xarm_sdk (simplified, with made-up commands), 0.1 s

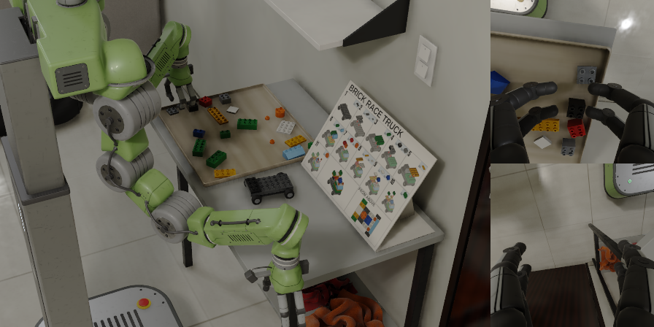R 311 -529 101, 0 0 -100, 14 99 0, 126, tips 18 -74 147, 18 74 147, -18 74 147, -18 -74 147. L 418 450 46, 0 0 -100, -10 99 0, 38, tips 18 27 130, 18 -27 131, -18 -27 131, -18 27 130. Base. Camera -258 -1593 1439, 32 73 -61, 91 -41 0
right.set_servo_cartesian([311.3, -528.8, 101.3, 179.9, -0.1, 172.1])
right.set_gripper_position(850)
right.move_thumb(18.4, -73.8, 146.7)
right.move_index(18.4, 73.6, 146.7)
right.move_middle(-18.4, 73.7, 146.7)
right.move_ring(-18.4, -73.6, 146.7)
left.set_servo_cartesian([418.1, 450.0, 46.0, -180.0, -0.1, -174.2])
left.set_gripper_position(255)
left.move_thumb(18.4, 27.0, 130.3)
left.move_index(18.4, -26.9, 130.5)
left.move_middle(-18.4, -26.9, 130.7)
left.move_ring(-18.4, 26.6, 130.1)
base.move(0.0, 0.0, 0.0)

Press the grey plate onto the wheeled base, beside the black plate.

right.set_servo_cartesian([311.4, -528.8, 101.2, 179.9, -0.1, 172.1])
left.set_servo_cartesian([417.7, 449.2, 45.5, -180.1, -0.1, -174.3])
left.set_gripper_position(257)
left.move_thumb(18.4, 27.1, 130.3)
left.move_index(18.4, -27.0, 130.5)
left.move_middle(-18.4, -27.1, 130.6)
left.move_ring(-18.4, 26.1, 130.2)
